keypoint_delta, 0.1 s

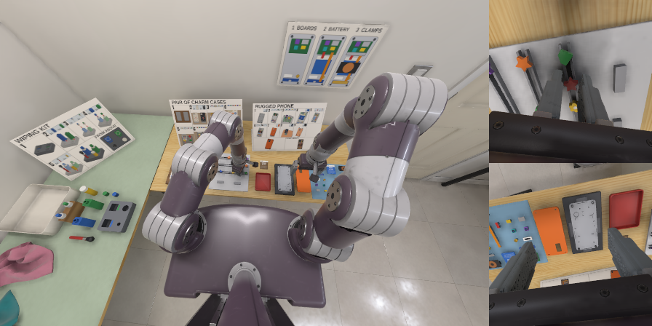R 264 656 312, 0 100 0, -100 0 6, 94. L -27 875 422, 0 100 0, -41 0 -91, 24. Base. Camera 1706, 0 88 48, 100 0 0

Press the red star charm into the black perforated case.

R500500500 L500501499499499500499499500
